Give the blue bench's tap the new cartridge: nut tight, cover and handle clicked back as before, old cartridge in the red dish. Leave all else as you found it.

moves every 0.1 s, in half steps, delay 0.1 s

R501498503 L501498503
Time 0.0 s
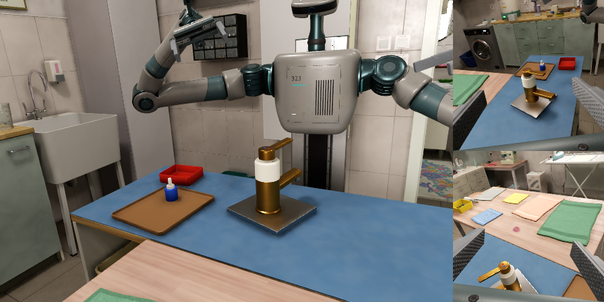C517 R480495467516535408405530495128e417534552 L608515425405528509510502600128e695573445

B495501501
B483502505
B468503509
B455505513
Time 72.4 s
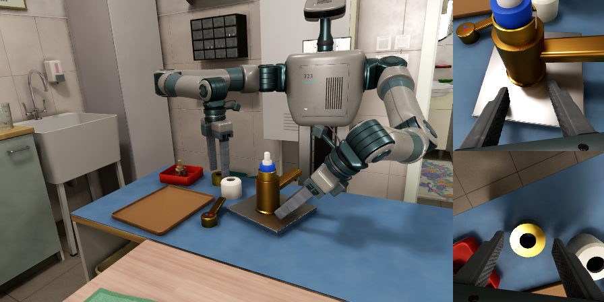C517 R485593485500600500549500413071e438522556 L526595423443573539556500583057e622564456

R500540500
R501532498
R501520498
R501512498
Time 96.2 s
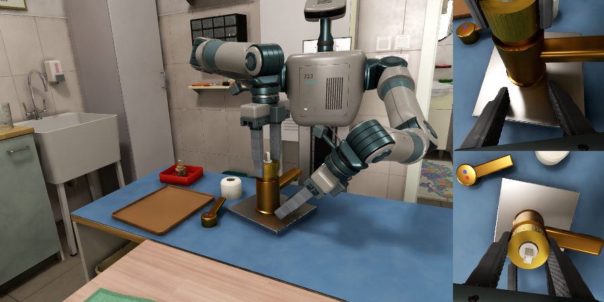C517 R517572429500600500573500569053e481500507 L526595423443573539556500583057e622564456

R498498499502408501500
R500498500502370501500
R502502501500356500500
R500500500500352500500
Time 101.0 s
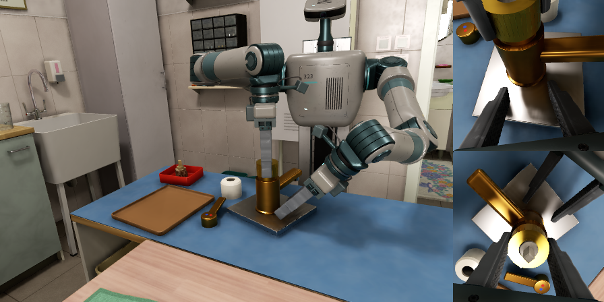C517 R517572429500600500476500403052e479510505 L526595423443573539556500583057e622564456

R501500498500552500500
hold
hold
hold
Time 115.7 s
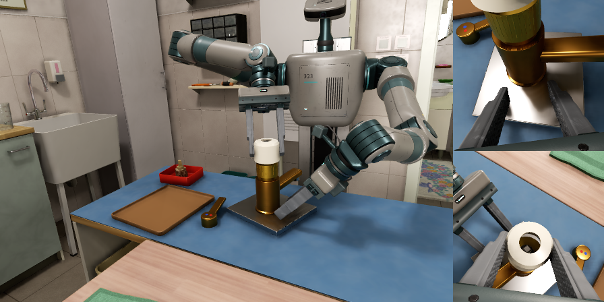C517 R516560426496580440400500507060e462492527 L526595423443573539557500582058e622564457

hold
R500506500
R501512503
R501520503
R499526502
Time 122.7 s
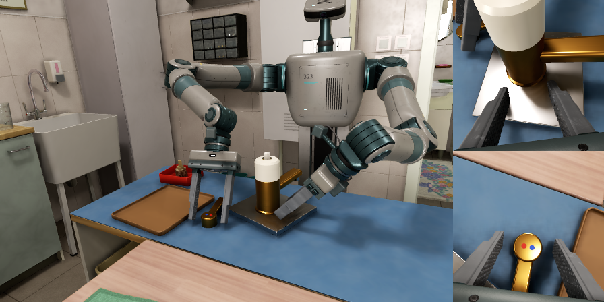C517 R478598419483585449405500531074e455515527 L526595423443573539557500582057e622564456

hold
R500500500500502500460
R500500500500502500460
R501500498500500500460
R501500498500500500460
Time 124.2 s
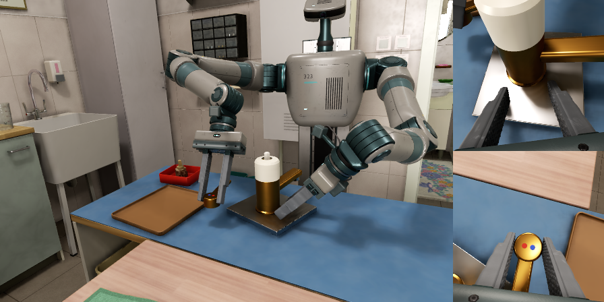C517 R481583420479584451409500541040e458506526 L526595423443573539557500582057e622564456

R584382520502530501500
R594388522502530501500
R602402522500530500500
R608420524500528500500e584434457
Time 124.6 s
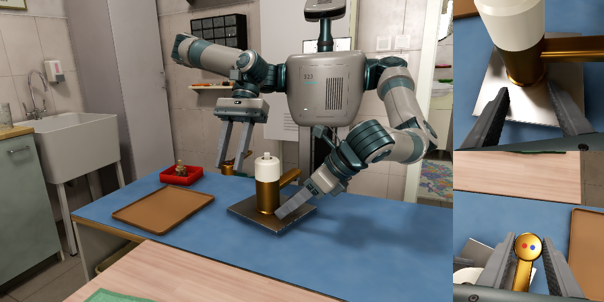C517 R494564423471584455416500555040e466493522 L526595423443573539557500582057e622564456

R602442522500526500500
R585464518500520500500
R559490514500516500500
R535510510500512500500
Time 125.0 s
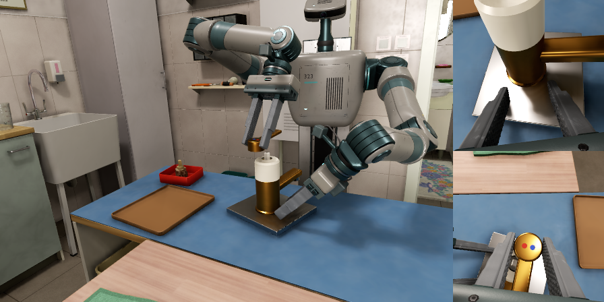C517 R510553426464584460425500566040e478484516 L526595423443573539557500582057e622564457

R517518506
R506516502
hold
hold
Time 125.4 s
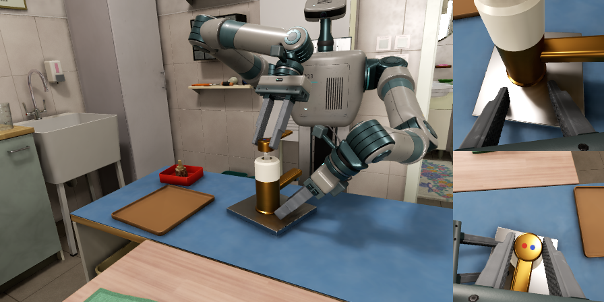C517 R515555427462584462429500570040e482484513 L526595423443573539557500582057e622564456

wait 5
R498500499
hold
hold
R497506501500502500500
R499514502
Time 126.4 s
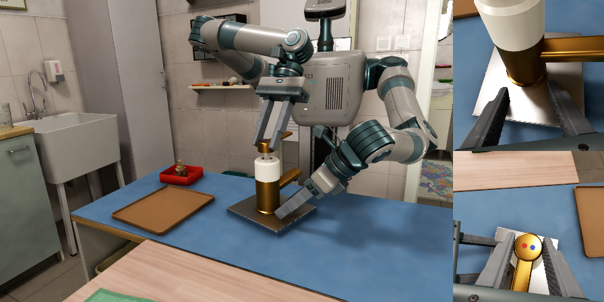C517 R515555427462584462429500570040e482484513 L526595423443573539557500582057e622564456

R499522502
R499526502
R500530500
R496536499
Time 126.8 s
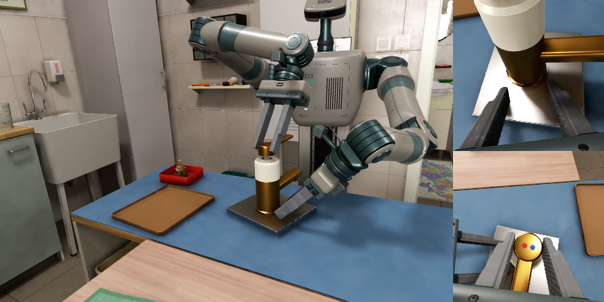C517 R515558428462584462429500571040e482485513 L526595423443573539557500582057e622564457

R496534499
R496536499
R496546499
R496554499
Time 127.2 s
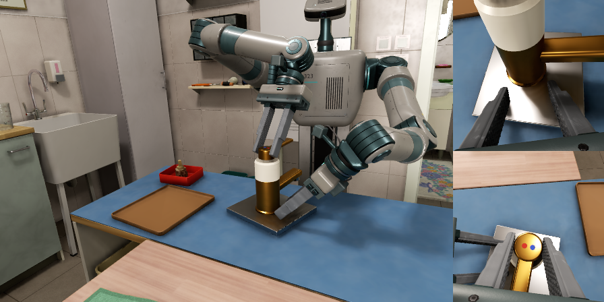C517 R515560428461584461429501571040e481487512 L526595423443573539557500582057e621564457

R496554499505500498500
hold
hold
hold
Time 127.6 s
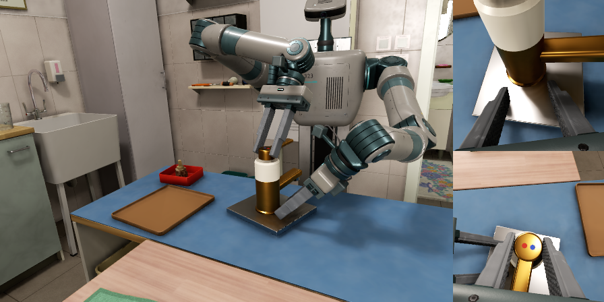C517 R515560428461583460430501571040e482487511 L526595423443573539556500583057e621564457

R494538498
R494522498
R496506499
R496492499e503490503
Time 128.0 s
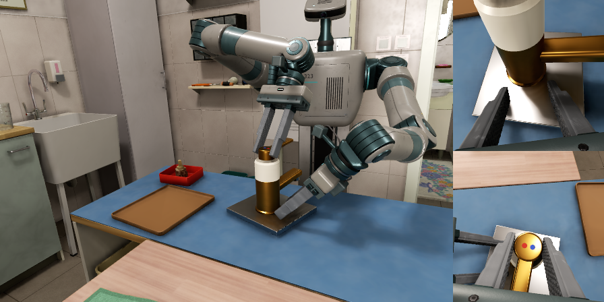C517 R515560428461583461429500571040e482487511 L526595423443573539556500583057e621564457

R496490499
hold
R496488499
hold
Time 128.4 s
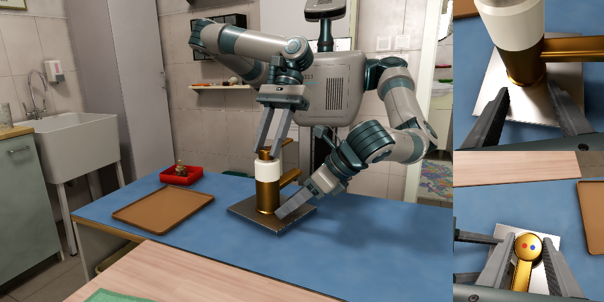C517 R515560428463585462429500571040e482486512 L526595423443572539556500583057e622564457

R496492499
R496494499
R496496499
hold
hold
R496496499499502502530
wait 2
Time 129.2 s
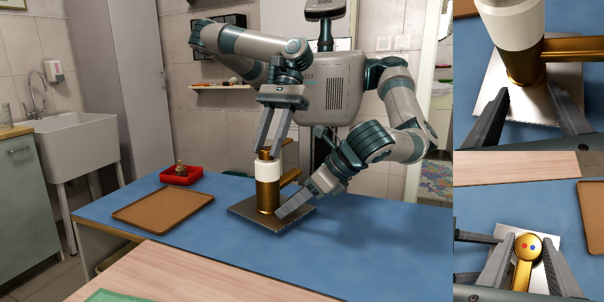C517 R515560428462585462429500571052e482486512 L526595423443572539556500583057e622564456

R500502500500500500500
R502496501 L499522504
R504486506 L499510504
R511468512 L504492499
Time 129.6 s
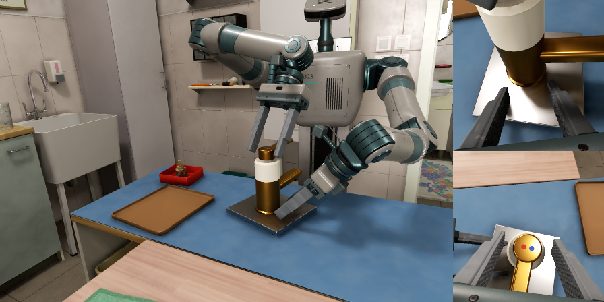C517 R515559428462584462430500571070e482486512 L526595423443573539556500583057e622564456

R520450522 L515470494
R530428531 L531444483
R538410538 L550414471
R541402541 L563404462
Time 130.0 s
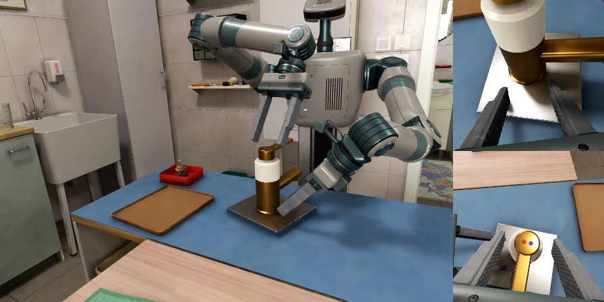C517 R518551430462585462430500571070e482482514 L528591421444574538556500583058e623563455

R539408541 L569404460
R531424532 L561418464
R523444525e518468510 L548436472
R516462516 L532456481
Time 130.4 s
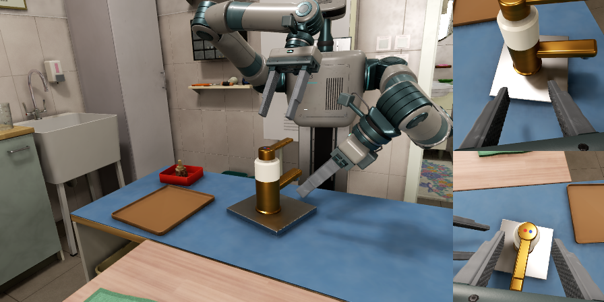C517 R524537436462584462430500571070e485474517 L538577415444574538556500583058e628554451

R509480511
hold
hold
L501498503
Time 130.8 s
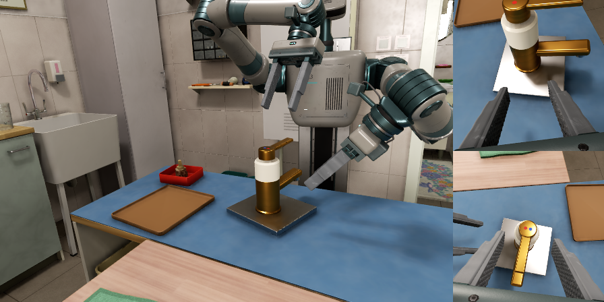C517 R525534438462584462430500571070e487470519 L541573413444574538556500583058e630550450

hold
hold
hold
hold
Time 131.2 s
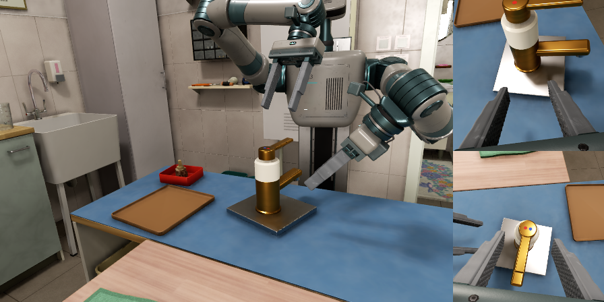C517 R525534438462585462430500571070e487470519 L541573413444574538556500583058e630550450

R501498504
hold
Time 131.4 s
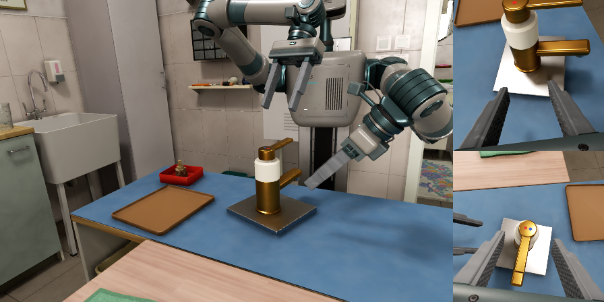C517 R525534438462585462430500571070e487470519 L541573413444574538556500583058e630550450

hold
hold
R501498503
done
